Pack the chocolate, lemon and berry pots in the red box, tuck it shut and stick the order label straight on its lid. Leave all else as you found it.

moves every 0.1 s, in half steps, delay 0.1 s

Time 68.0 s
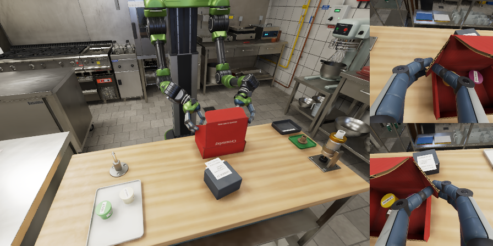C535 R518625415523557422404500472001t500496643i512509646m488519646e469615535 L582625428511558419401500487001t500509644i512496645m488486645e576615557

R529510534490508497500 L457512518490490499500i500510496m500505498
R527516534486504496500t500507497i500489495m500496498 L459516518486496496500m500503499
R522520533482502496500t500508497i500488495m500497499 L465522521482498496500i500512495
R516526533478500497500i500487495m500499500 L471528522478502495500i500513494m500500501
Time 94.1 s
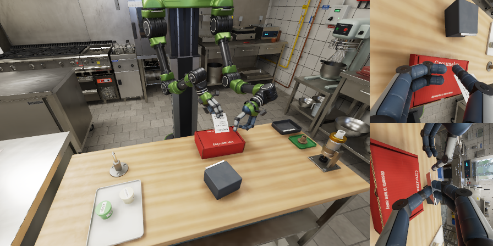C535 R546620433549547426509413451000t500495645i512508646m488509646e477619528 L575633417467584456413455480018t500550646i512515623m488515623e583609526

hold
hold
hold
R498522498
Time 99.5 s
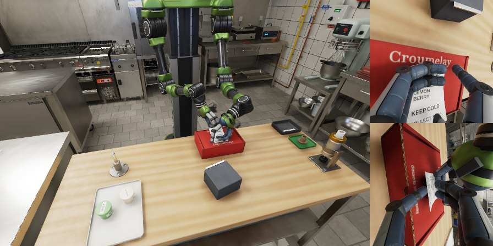C535 R545642436550547427510414451012t500485645i512514646m488514646e472623537 L548649414467584456413455479017t500550646i512515623m488517621e572612528

hold
R500500502
hold
hold
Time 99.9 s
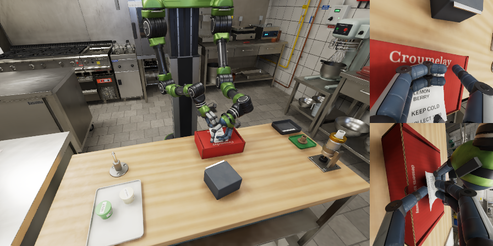C535 R545642436550547427510414451012t500485645i512514646m488514646e471623537 L548649414467584456413455479017t500550646i512515623m488517621e572612528

hold
hold
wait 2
R490496525t500490500i500509500m500509500 L499508494
R479490548t500482500i500517500m500518500 L502506486
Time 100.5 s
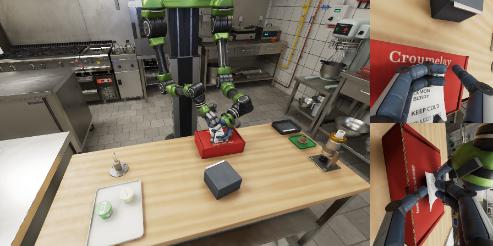C535 R545642437549547427510414451013t500485645i512515646m488514646e471623537 L548649414467584456413455479017t500550646i512515623m488517621e572612528

R450478556t500483500i500517500m500517500 L503504478
R421468545m500512500 L503502476
R397460530t500495500 L503502482
R386456522
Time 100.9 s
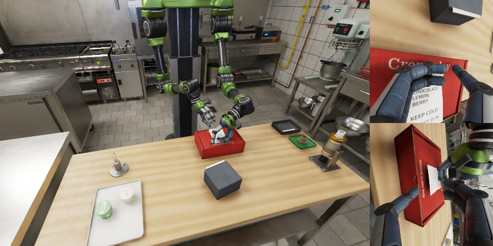C535 R536638445550547427510414451048t500467645i512532647m488532646e466625544 L548649411467584457413455479017t500550646i512515623m488516621e572610525

R384454520 L500504502m500494506
R386454520 L498506512
R397460518 L497506520m500494506
R413466516 L497506524
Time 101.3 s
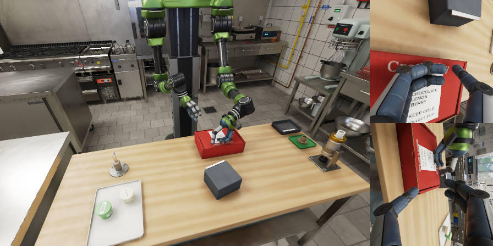C535 R517631448550547427510414451050t500466645i512533647m488533646e460626551 L548649411467584456413455479017t500550646i512515623m488516622e572610525

R444478510 L494506525
R473488506 L494506525
L495506523m500495504
L495508523
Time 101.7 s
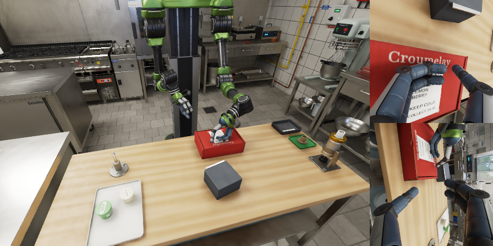C535 R507627450550547427510414451050t500466645i512533647m488533646e459626555 L548649414468584456413456479017t500550646i512515623m488515623e572612528

L495508523
L494506525
L494506525
L494506525
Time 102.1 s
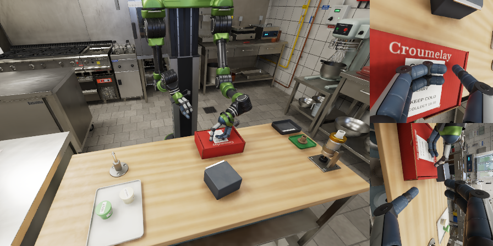C535 R507627450550547427510414451050t500466645i512533647m488533646e459626555 L547649418467584456413455479017t500550646i512515623m488516623e571614531

L495508523m500496503
L495508523
L494508525
L494508525
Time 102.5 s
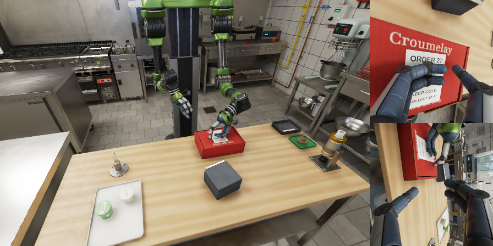C535 R507627450549547427510414451050t500466645i512533647m488533646e459626555 L546649421467584456413455480017t500550646i512515623m488516622e571615534

L494506525m500496504
L495506523
L495506523
L495506523m500496503
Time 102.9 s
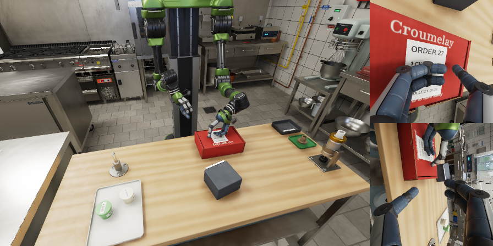C535 R507627450550547427510414451050t500466645i512533647m488533646e459626555 L546649424467584456413456479017t500550646i512515623m488516622e570617538

L495506523
L495506523
L497506524
L497504524m500496504
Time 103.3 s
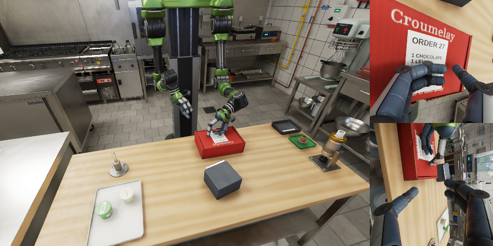C535 R507627450550547427510414451050t500466645i512533647m488533646e459626555 L545649427468584456413456479017t500550646i512515623m488516621e570618541

hold
L498504512
hold
hold
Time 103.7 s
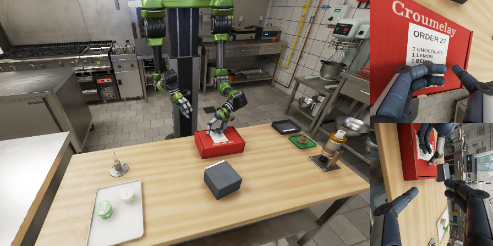C535 R507627450549547427510414451050t500466645i512533647m488533646e459626555 L545649430467584456413456479017t500550646i512515623m488516622e570619543

hold
L497478504t500484500i500452524m500448525
L501450506m500440525
L517428521m500435520
L539428540m500440504
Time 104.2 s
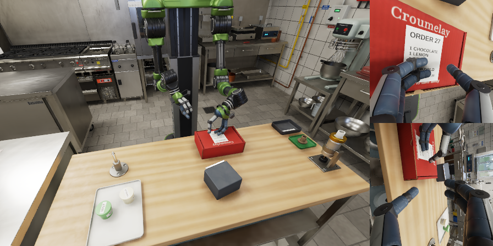C535 R507627450550547427510414451050t500466645i512533647m488533646e459626555 L544644430467584456413455480039t500537646i512478645m488484643e570619543

L561438565m500454498
L577450584m500477497
L585460597m500517501
L587464599m500530502
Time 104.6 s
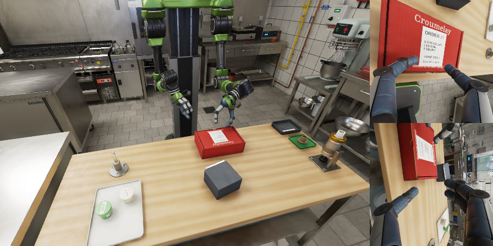C535 R508627450550547427510414451050t500466645i512533647m488533646e459626555 L555634440467584456413455479066t500534646i512468646m488434644e572621548

L587466599m500528502
L585468597m500516500
L577474586
L563478571
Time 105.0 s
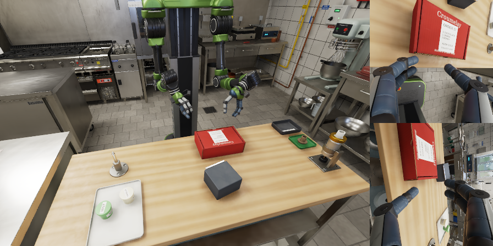C535 R508627450550547427510414451050t500466645i512533647m488533646e459626555 L569629456467584456413455480051t500534646i512467646m488465647e574623558

L540484546
hold
hold
hold
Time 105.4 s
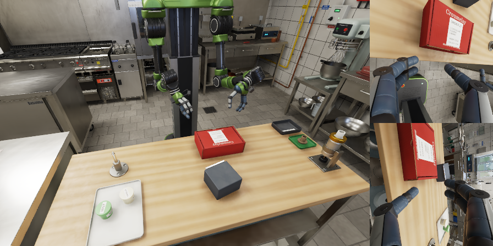C535 R508627450549547427510414451050t500466645i512533647m488533646e459626555 L576626464467584456413455480050t500534646i512467646m488467647e574624562

hold
hold
hold
hold
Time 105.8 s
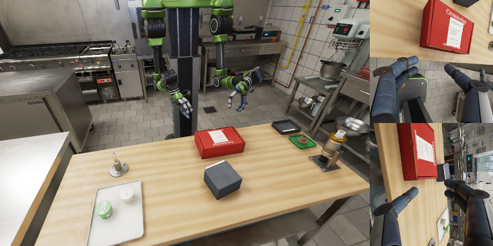C535 R508627450549547427510414451050t500466645i512533647m488533646e459626555 L576626464467584456413455479050t500534646i512467646m488467647e574624561

hold
hold
hold
hold
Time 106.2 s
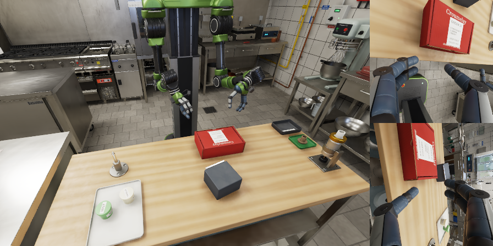C535 R508627450549547427510414451050t500466645i512533647m488533646e459626555 L576626464467584457413455479050t500534646i512467646m488467647e574624561

done
